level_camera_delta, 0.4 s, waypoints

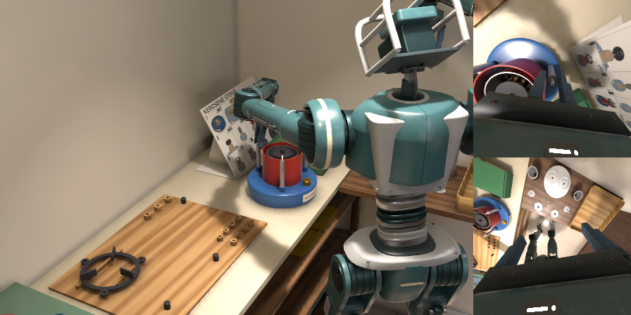R 593 584 1891, 0 100 0, 99 0 12, 110. L 51 924 1900, -17 98 -5, -28 0 96, 26. Base. Camera 1101, -1 46 89, 100 3 0

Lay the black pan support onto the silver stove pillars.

R500500500 L484443478500501501500 B500500500
